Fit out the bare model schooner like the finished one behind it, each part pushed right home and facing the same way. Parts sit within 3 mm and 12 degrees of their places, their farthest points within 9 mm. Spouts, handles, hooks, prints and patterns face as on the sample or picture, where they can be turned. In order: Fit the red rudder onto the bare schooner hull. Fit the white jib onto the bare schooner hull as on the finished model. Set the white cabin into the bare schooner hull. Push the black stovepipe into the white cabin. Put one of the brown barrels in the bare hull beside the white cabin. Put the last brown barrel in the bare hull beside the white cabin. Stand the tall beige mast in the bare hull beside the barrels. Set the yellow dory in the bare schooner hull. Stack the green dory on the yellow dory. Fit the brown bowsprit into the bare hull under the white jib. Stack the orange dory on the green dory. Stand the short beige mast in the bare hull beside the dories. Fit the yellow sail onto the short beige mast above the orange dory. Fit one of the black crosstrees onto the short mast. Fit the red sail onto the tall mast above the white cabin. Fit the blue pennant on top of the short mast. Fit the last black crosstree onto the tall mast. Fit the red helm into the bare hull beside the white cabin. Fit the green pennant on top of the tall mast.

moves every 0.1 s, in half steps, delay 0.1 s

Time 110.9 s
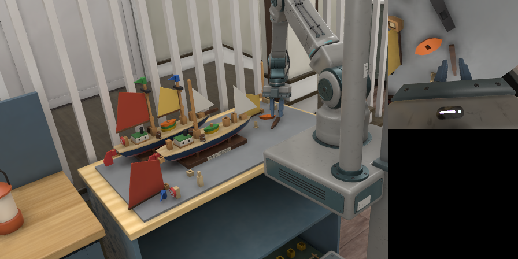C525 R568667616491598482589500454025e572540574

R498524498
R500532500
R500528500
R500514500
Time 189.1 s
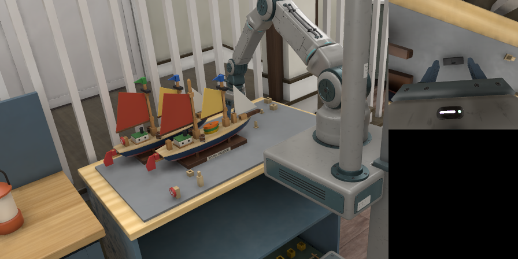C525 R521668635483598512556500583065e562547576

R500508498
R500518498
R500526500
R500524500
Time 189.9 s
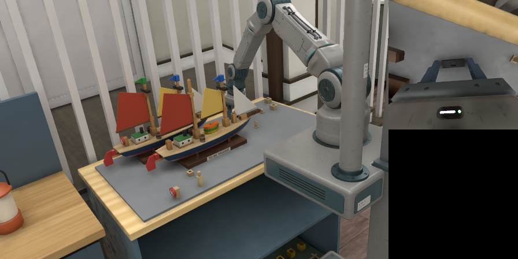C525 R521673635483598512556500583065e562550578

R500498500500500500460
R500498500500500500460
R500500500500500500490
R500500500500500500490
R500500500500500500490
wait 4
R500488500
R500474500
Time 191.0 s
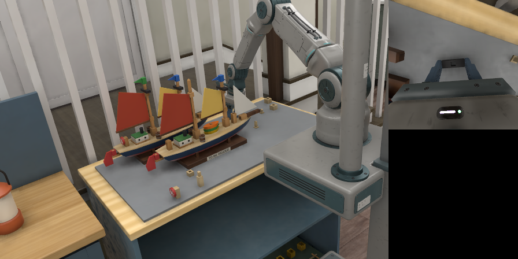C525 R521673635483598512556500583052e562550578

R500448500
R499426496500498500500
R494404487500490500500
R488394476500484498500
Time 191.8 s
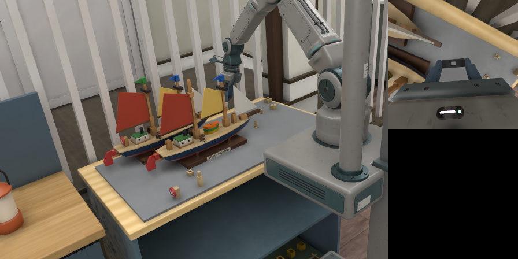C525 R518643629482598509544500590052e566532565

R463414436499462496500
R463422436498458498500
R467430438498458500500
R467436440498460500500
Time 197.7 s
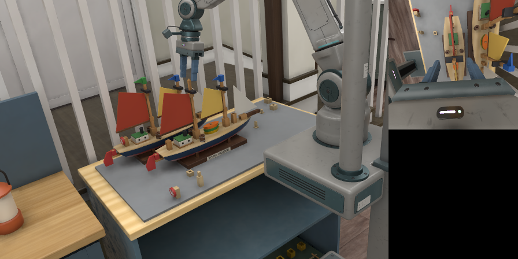C525 R483597565483598489446500584061e567512535

R475502427506500489500
R471528411508500485500
R470542406511500483484
R472552407513500480500
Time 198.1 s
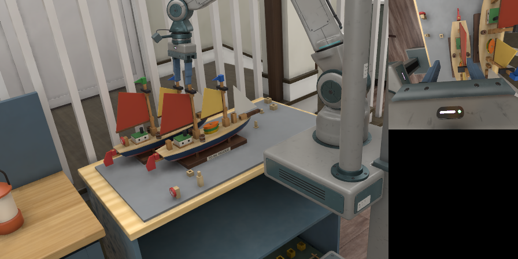C525 R478598551491599494446500584055e564511530

R473558411516500476500
R475562415518500472500
R476564417519500470500
R478566420521500469500
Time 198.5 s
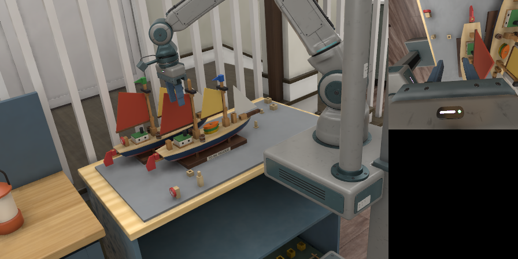C525 R472609533508600506446500584045e551516526

R480568422521500467500
R479572424521500467500
R481576426519500469500
R480580430518500472500
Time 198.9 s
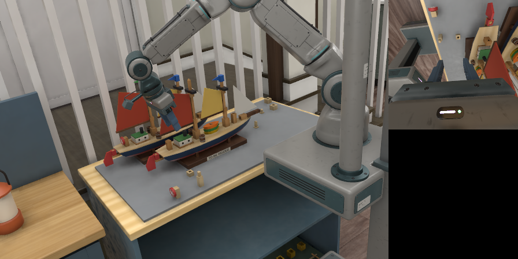C525 R468623517530593520446500584045e531528519

R482582434518500474500
R483586441515500478500
R484590447511500481500
R488586460508500487500
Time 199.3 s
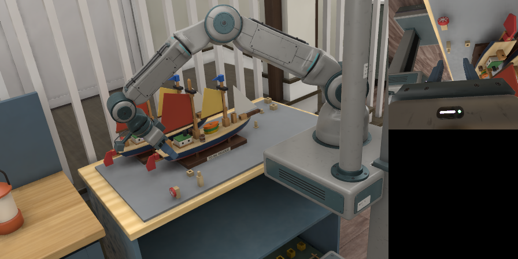C525 R464640504546584530446499584045e513546508

R492578471505500491500
R496564483505500493500
R499552492503500494500
R498536498
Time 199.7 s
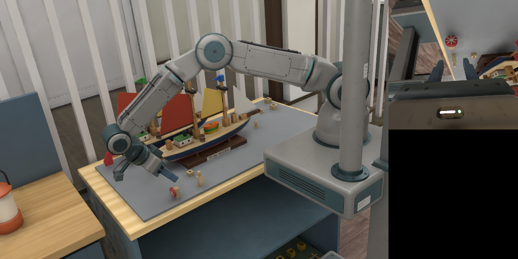C525 R463655499552579534446499584045e505562501

R500522500
R500510500
hold
R500500500
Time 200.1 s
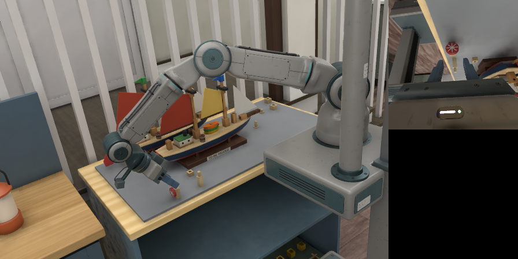C525 R462660498552578534446499584045e503566500

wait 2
R500504500
R500510500502498500500
R502524500
R502534500
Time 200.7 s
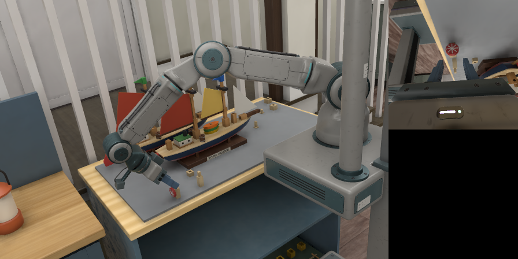C525 R462660499552578534446499584045e503567500

R500540500
R500538500
R500528500
R500516500
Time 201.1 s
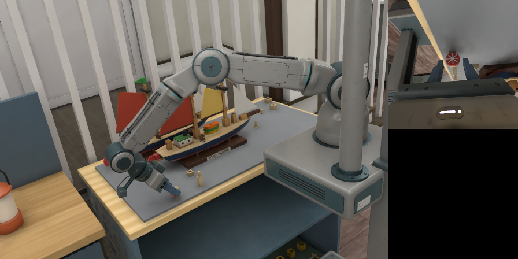C525 R463668498552578535446499584045e502572499

hold
hold
R500498500500500500460
R500498500500500500460
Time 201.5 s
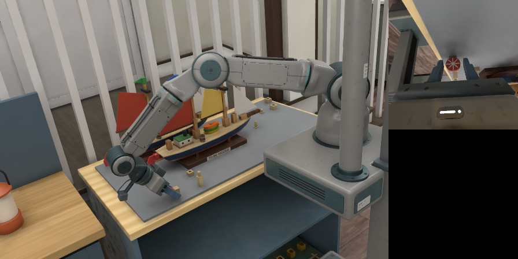C525 R462670498552578535446499584045e501573499

R500500500500500500467
hold
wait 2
R493500495
R483500489
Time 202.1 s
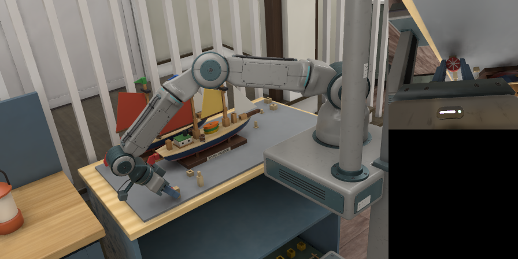C525 R462670498552578535446499584031e501574499

R467502479
R454500473
R450488484
R456474509
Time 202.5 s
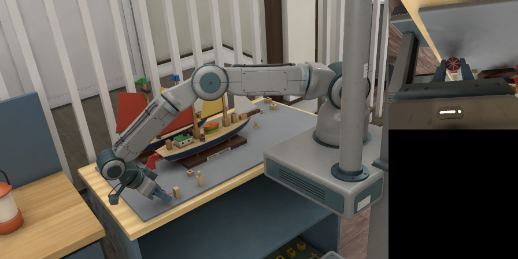C525 R455670494552578535446499584031e500581495

R467460545
R477452571498500502500
R486450589
R491450596498500502500
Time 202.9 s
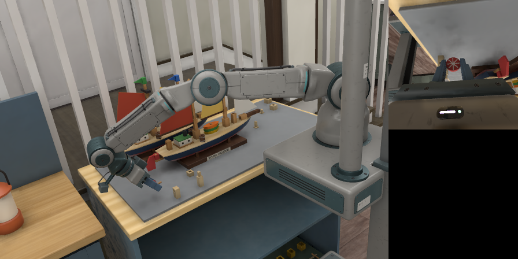C525 R449662504551579534446499584031e499584497

R495454598500500502500
R499458601499500504500
R501464601
R503470600498500502500
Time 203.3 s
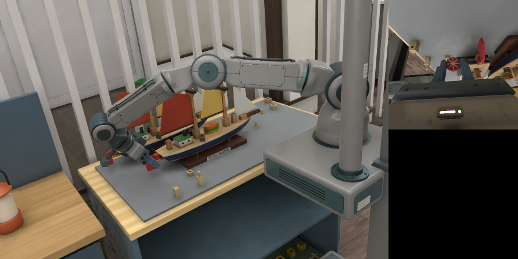C525 R448653524550580533446499584031e501577508

R502480589
R504490578
R503506557
R502518539
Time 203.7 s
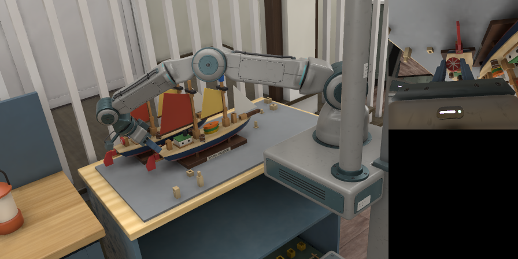C525 R448649541550580532446500584031e503574517

R507518523500500502500
R510508514
hold
hold
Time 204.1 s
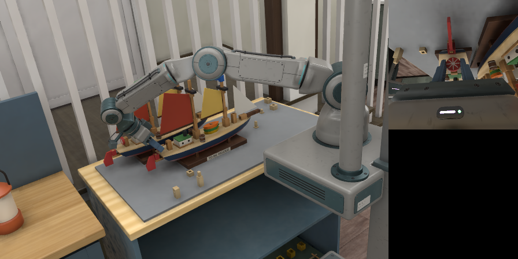C525 R450652545549581532446499584031e503574520

hold
hold
hold
R510500503494500497500
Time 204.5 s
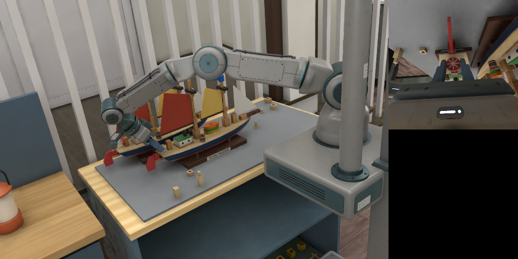C525 R450652545549581532446499584031e503574520

R515500508491498495500
R519500511493500495500
R513500510498500498500
R509500505506500503500
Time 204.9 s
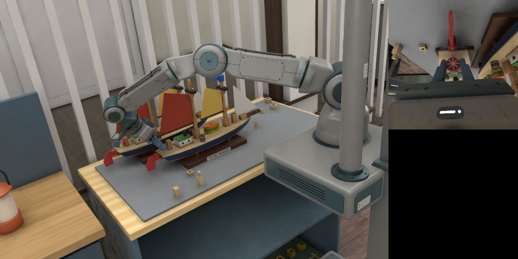C525 R452652547551581529446505584031e504573522

R505500505509500505500
hold
hold
R504500503500500502500
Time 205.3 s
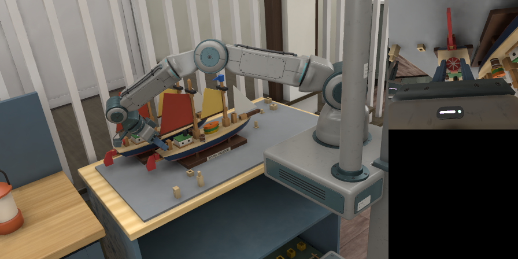C525 R453652547549581532445500584031e505570522

R505500505501500504500
R513500508
R518502513
R522502515
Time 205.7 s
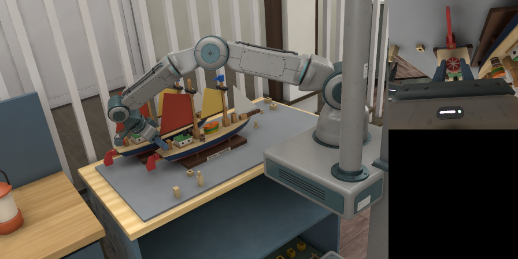C525 R454652548547582533445498584031e506567523

R522502515
R517502511
hold
hold
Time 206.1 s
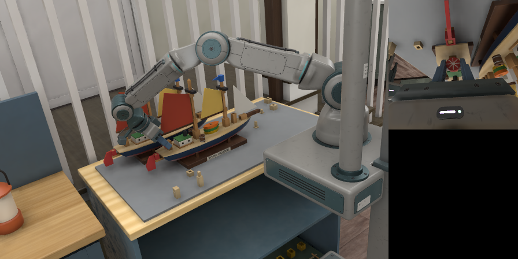C525 R456652549547582533445498584031e507564524

R504500503498500498500
R502500500499500496510
hold
hold
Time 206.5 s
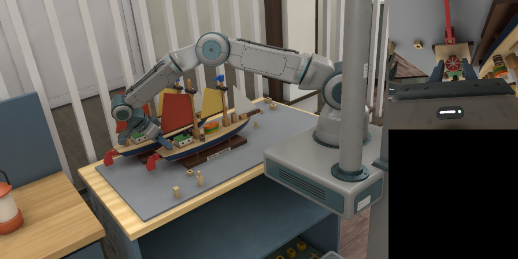C525 R457652550548581532446499584041e507565524

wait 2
R498500498
R498494498
R500484500
R502462502
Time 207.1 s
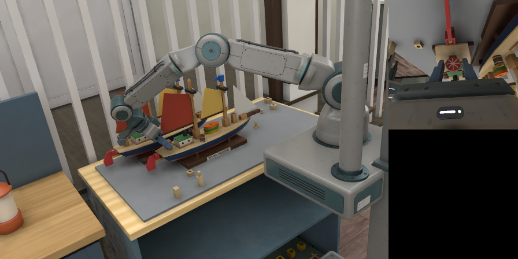C525 R456652549549581532445500584041e507566524

R502438502
R500414502
R502398500
R502386500
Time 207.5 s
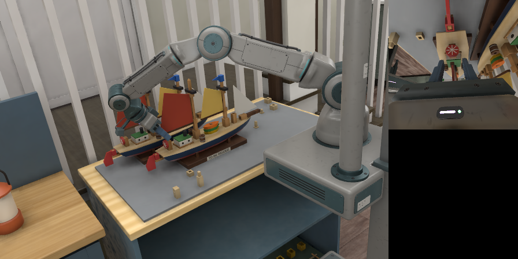C525 R456641550549581532445500584041e509560523

R502382500
R500382500
R500384500500502500500
R510388503502506502500
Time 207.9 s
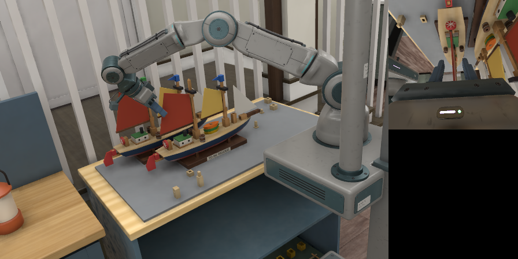C525 R456618550548581532445500584041e513550522

R529396510503510505500
R554412520503512507500e558428515
R579434528503514509500
R596460535502516510488
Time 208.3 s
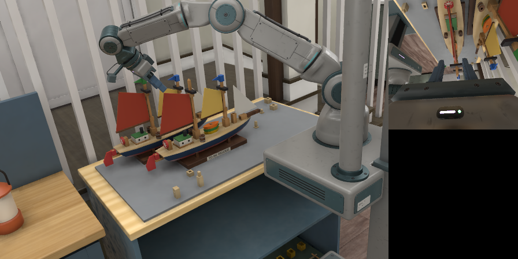C525 R461597551548582531450497587041e521540522

R605482538502518510500
R607498539502520510500
R607510539502522510500
R605518538504524513500
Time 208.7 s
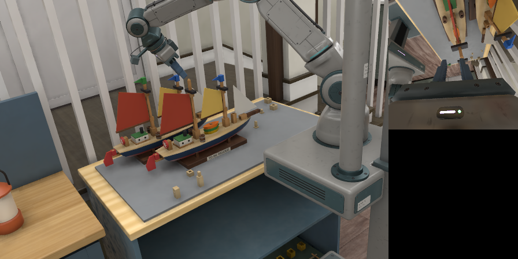C525 R482592559545585527461491592029e539522525

R605524538504526515500
R606528536504530515500
R604532536504532515500
R602536536502534516500
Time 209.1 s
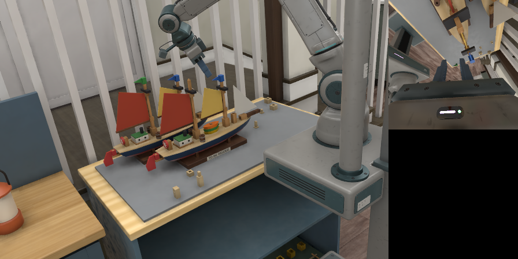C525 R503596567540589521480486597029e556513524

R598538535502536516500
R596538535502538514500
R590538532502538514500
R589540530502538514500
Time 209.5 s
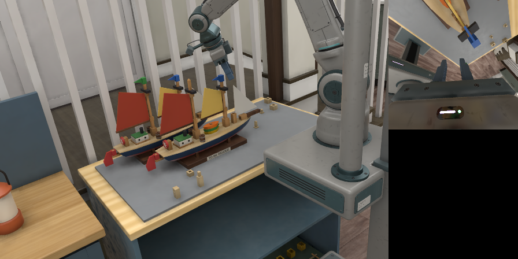C525 R523604574535593513506484598029e567508523

R587540529500538512500
R587542529500538510500
R584544531498538510500
R588544532498538510500
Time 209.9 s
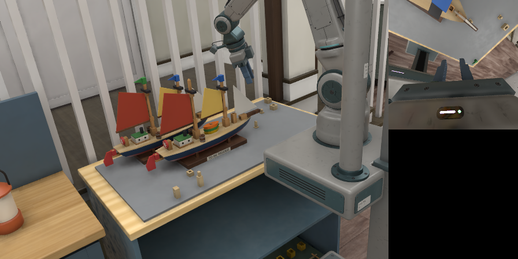C525 R541612580529596505533485593029e574506523

R590546532498538510500
R592550532498538510500
R592552532497538508500
R594554533497536508500
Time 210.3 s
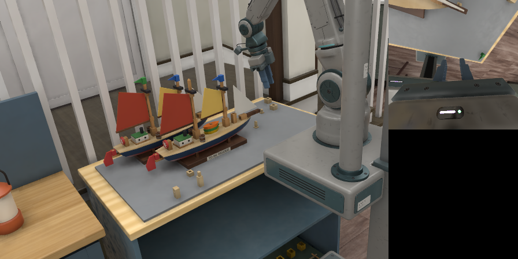C525 R559622586522597497558489581029e577507528

R594556533497534506500
R594558533495532505500
R592558532495528503500
R592560534495526503500
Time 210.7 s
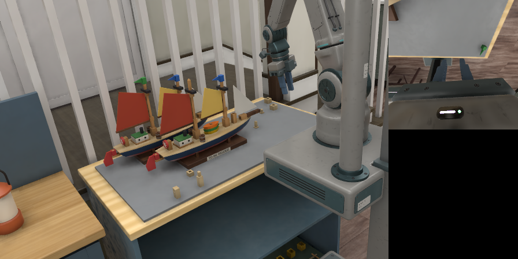C525 R578633592516598490576495565029e580511540

R590562532498524502500
R590566532498522502500
R586568531498518502500
R579566528498516502500
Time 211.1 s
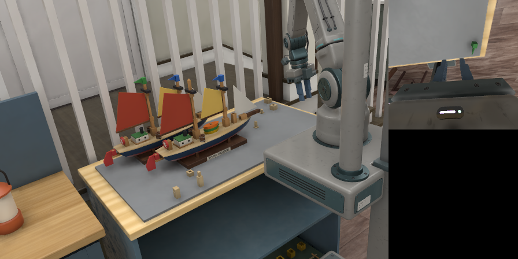C525 R596646599512598484586498551029e585519554

R569562525498512500500
R552556518498510500500
R536550514500508500500
R521540507500506500500
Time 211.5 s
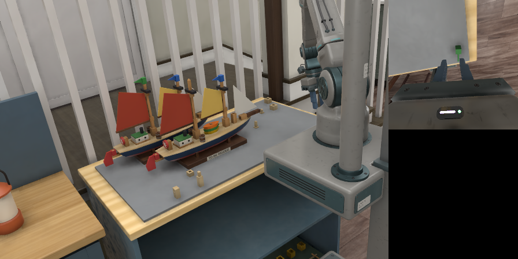C525 R610659604510598481590499543029e591528567

R510528503
R502516502
hold
hold
